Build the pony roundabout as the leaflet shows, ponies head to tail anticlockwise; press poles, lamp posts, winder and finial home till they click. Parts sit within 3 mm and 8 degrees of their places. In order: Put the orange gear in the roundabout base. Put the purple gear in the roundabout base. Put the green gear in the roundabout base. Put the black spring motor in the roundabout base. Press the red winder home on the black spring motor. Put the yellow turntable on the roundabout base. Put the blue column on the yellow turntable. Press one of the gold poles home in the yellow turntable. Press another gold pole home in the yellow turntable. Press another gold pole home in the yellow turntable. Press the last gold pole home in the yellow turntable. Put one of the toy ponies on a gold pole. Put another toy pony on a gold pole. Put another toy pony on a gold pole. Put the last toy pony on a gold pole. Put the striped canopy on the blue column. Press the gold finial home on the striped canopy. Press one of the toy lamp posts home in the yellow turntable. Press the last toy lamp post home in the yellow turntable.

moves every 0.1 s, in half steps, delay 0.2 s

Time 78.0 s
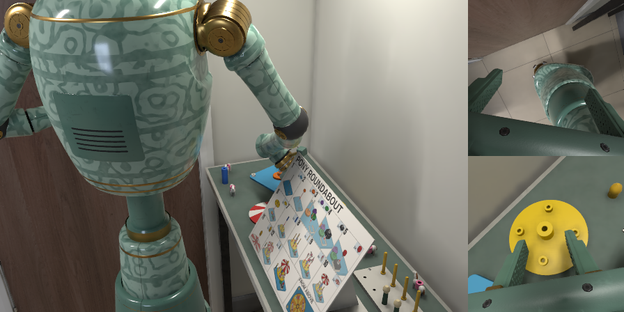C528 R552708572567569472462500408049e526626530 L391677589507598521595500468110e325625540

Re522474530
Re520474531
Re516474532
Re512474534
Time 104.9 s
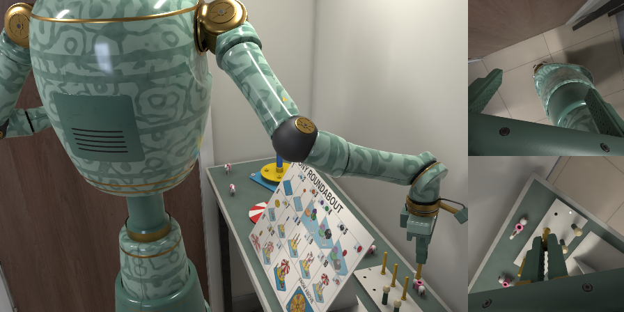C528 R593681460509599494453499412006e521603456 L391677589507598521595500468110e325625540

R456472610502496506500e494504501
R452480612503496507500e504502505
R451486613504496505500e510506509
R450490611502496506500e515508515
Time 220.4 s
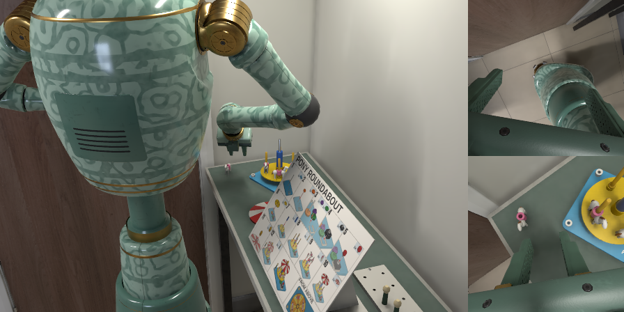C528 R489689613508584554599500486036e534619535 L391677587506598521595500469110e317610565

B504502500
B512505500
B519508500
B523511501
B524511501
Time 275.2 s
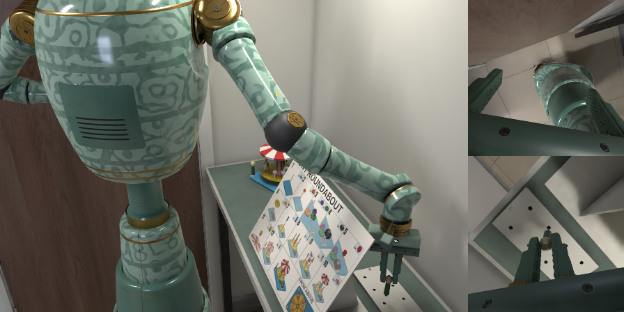C528 R579697461496599484404501526015e519607476 L387677603506598521595500470110e313610581

R496462586504508500500
R473480598506510500500
R461490600506510500500
R457492600506510500500
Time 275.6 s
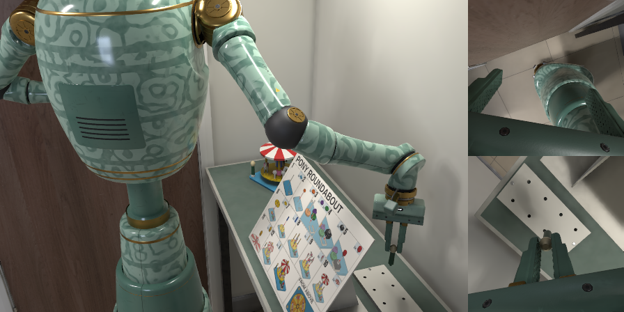C528 R582686475496599485405501531015e518605474 L387677603506598521595500470110e313610581

R458488597504508500500
R461484596503506501500e492512507
R461478596503506501500
R462474598501506502500
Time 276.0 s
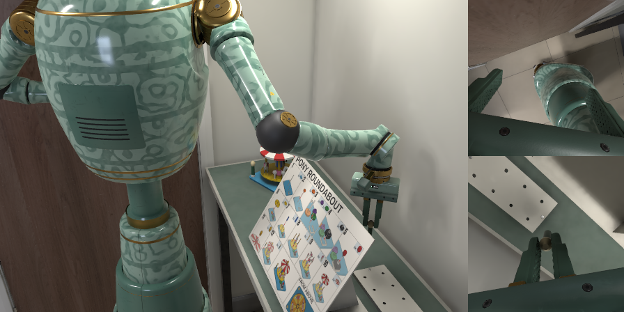C528 R573683497496599488407501538015e514606473 L387677603506598521595500470110e313610581

R465472599498506501500
R464470603496506502500
R463472604497508503500e547506537
R462476602497508503500e550506544
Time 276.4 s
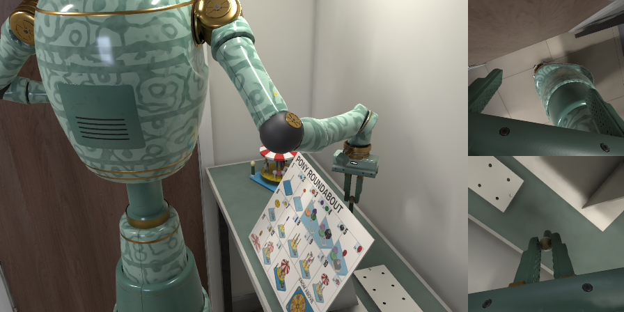C528 R565678518496599488409501542015e517608476 L387677603506598521595500470110e313610581

R459482601499508503500e550506549
R461490594499508503500e545506551
R472496568501508502500e530508542
R484500539
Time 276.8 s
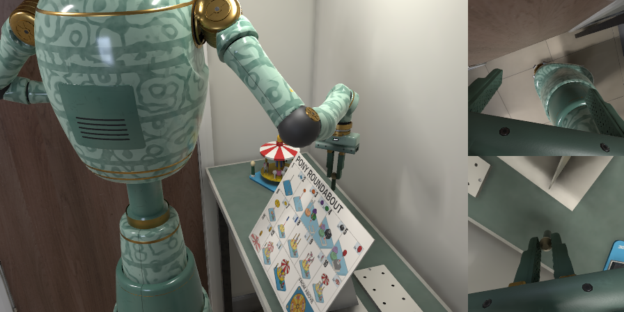C528 R557672540494599486412501547015e527609485 L387677603506598521595500470110e313610581

R492502516501502502500
hold
hold
R500498500
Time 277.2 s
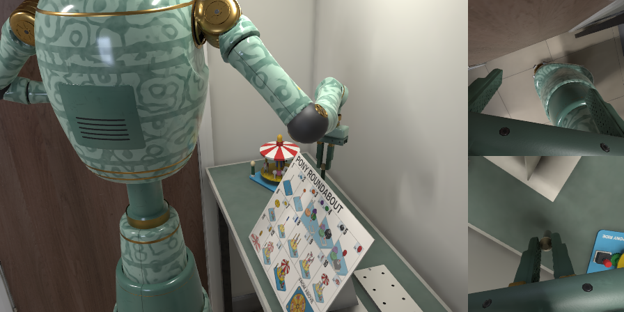C528 R553672550492599486414500550015e532610491 L387677603506598521595500470110e313610581

L500504500
R500498500e504504498 L500512500e500508506
Re508510494 L500522500e499518509
Re513512495 L500528500e499526507
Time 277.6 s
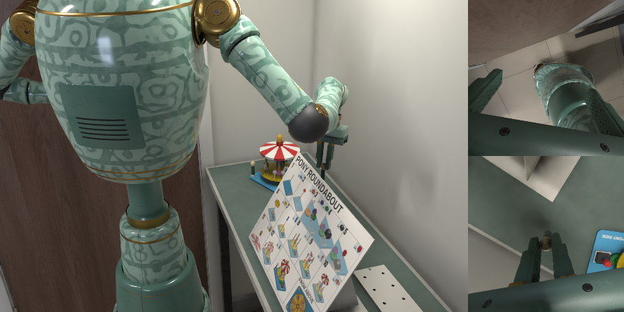C528 R553672550492599486414500550015e532610491 L387678603506598521595500470110e313610581

Re517510493 L500530500e499530507
Re517510493 L500534500e499534507
Re515512494 L500536500e498534505
Re516510496 L500534500e498532505
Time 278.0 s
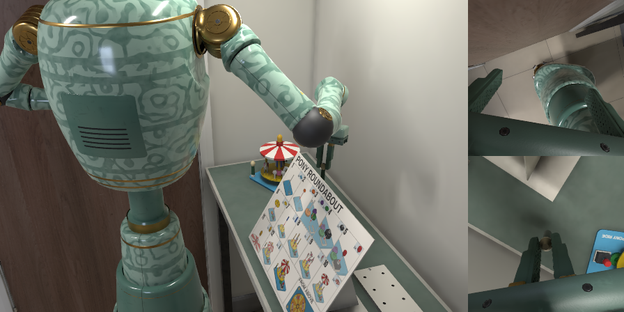C528 R553672550492599486414500550015e534612490 L387685603506598521595500470110e313615582

Re514510497 L498530501e498530505
R500500500e510508498 L500524500e500524504
Re506506500 L499516498e500516504
R500502500 L500508500
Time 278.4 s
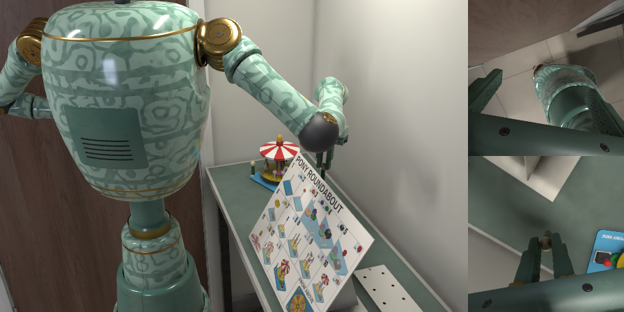C528 R553672550492599486414500550015e538615489 L387693603506598521595500470110e313624584

hold
hold
hold
R500508511
R502518527500502500500
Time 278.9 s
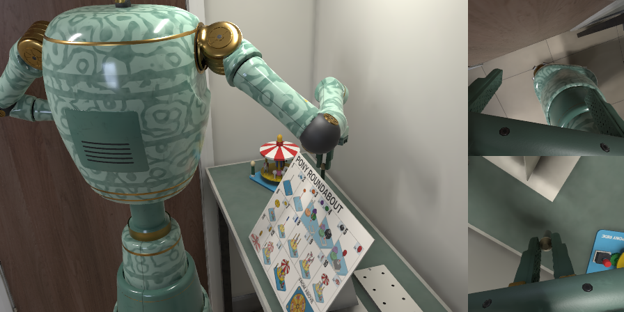C528 R553672550492599486414500550015e538615489 L387694603506598521595500470110e313625584

R506532556502506499500
R505544580502508499500e525528572 L500500500
R502536599502508499500e526528589
R499518608504510498500e523524594
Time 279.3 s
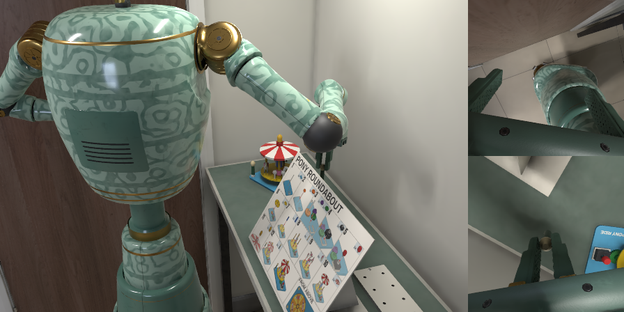C528 R553676557491599486415500552015e541617495 L387694603506598521595500470110e313625584

R494496613506510498500e520516596
R490480612507508497500e513512594
R489474615507506495500e503514596
R487480616508506494500e489520600
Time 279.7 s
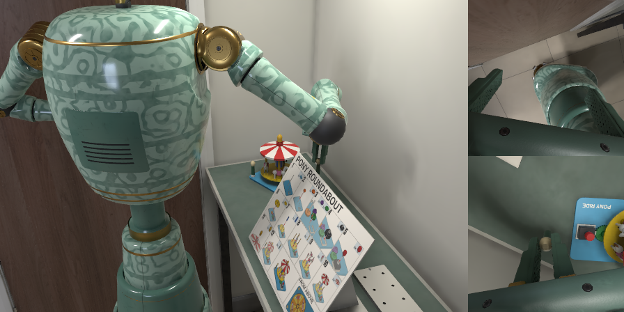C528 R553681580491599487419500558015e547622515 L387694603506598521595500470110e313625584

R488490617508504494500e476526600
R488502617510504494500e464528603
R486512618510504494500e456526603
R481520616508502494500e448516601
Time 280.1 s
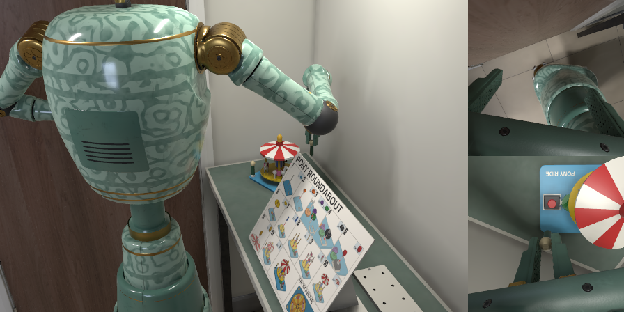C528 R551677605495600492421501561015e545626537 L387694603506598521595500470110e313625584

R474528610507502495500
R466536601505504496500
R449548581500506500500
R435554557496508506500
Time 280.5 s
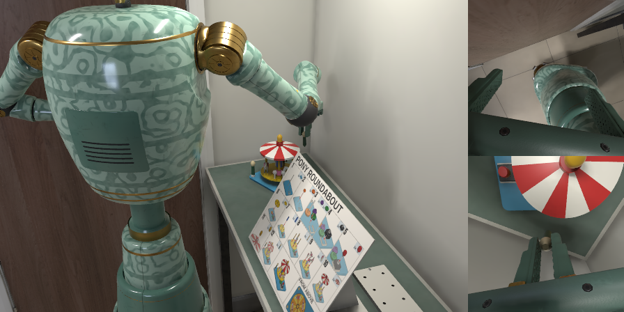C528 R547683632498600497423501564015e532629565 L387694603506598521595500470110e313625584

R427554528491510510500
R431552505487510512500
R450546494490506508500
R472536494496504506500
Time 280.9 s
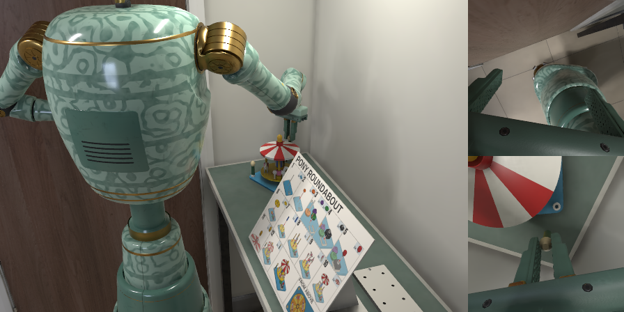C528 R535693642494600493427501568015e523628576 L387694603506598521595500470110e313625584

R489526494
R497514497
R499506498
hold
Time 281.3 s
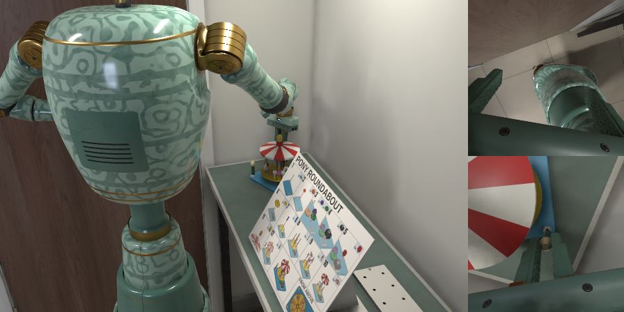C528 R528701642489599489429500571015e518628580 L387694603506598521595500470110e313625584

hold
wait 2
R500502500
R500504500498500501500
R500506500
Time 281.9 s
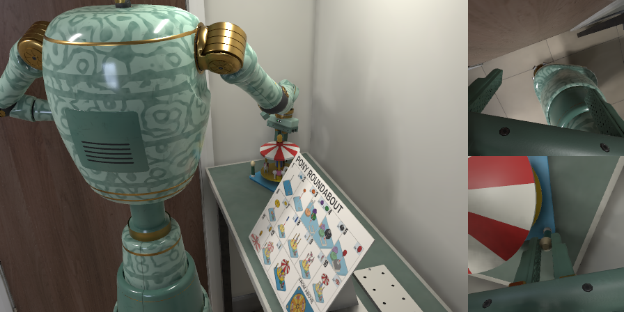C528 R528702641489599489429500571015e518628580 L387694603506598521595500470110e313625584

R500506500
R500506500
R500506500
R500504500
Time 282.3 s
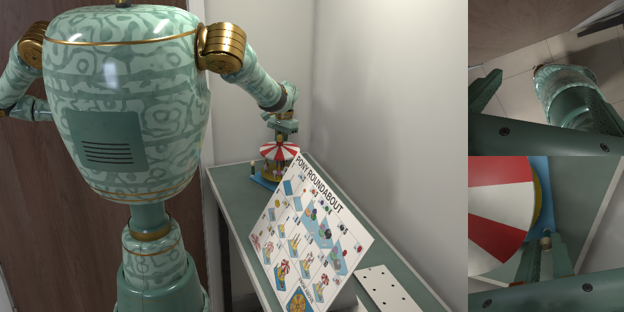C528 R528704641489599488429501571015e517627581 L387694603506598521595500470110e313625584

hold
hold
hold
hold
